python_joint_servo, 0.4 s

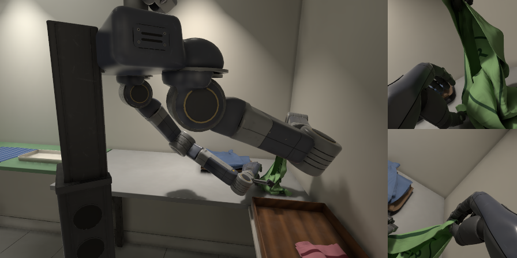R joints 17 70 -74 58 71 -33 -8, 696 22 980, 28 25 -93, 69 62 37, 0, tips 14 50 119, 18 58 126, 4 56 124, -12 52 122, -27 54 109. L joints 0 43 -86 49 -37 -85 124, 631 90 825, 68 30 -67, -52 -44 -73, 54, tips 15 -12 124, 21 -81 126, 4 -81 126, -13 -82 122, -28 -84 109. Torso joints 602. Base. Camera -138 -583 1259, 50 84 -21, 86 -51 2
right.servo_j([0.293, 1.214, -1.288, 1.014, 1.232, -0.584, -0.136])
right.gripper.move(0.000)
right.move_thumb(0.014, 0.050, 0.119)
right.move_index(0.018, 0.058, 0.126)
right.move_middle(0.004, 0.056, 0.124)
right.move_ring(-0.012, 0.052, 0.122)
right.move_little(-0.027, 0.054, 0.109)
left.servo_j([-0.006, 0.751, -1.496, 0.847, -0.645, -1.491, 2.168])
left.gripper.move(0.054)
left.move_thumb(0.015, -0.012, 0.124)
left.move_index(0.021, -0.081, 0.126)
left.move_middle(0.004, -0.081, 0.126)
left.move_ring(-0.013, -0.082, 0.122)
left.move_little(-0.028, -0.084, 0.109)
torso.move(0.602)
base.move(0.000, 0.000, 0.000)

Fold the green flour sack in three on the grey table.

right.servo_j([0.292, 1.214, -1.289, 1.014, 1.232, -0.585, -0.135])
right.move_thumb(0.020, 0.071, 0.107)
right.move_index(0.020, 0.036, 0.116)
right.move_middle(0.005, 0.048, 0.121)
left.servo_j([0.085, 0.719, -1.546, 0.967, -0.688, -1.513, 2.128])
left.gripper.move(0.055)
left.move_index(0.021, -0.082, 0.126)
left.move_middle(0.004, -0.082, 0.126)
